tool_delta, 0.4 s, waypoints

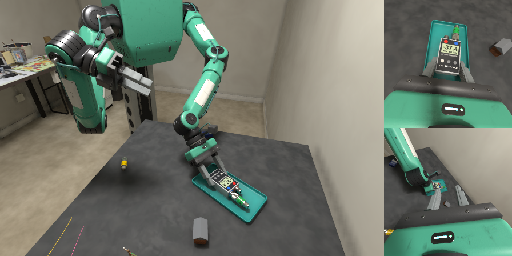R -118 212 505, 90 42 -9, 30 -75 -59, 38. L 91 510 470, 51 65 -56, -74 0 -68, 55. Camera 538, 1 56 83, 100 -1 0

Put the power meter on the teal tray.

R500500500500500500500 L497500503500501500490
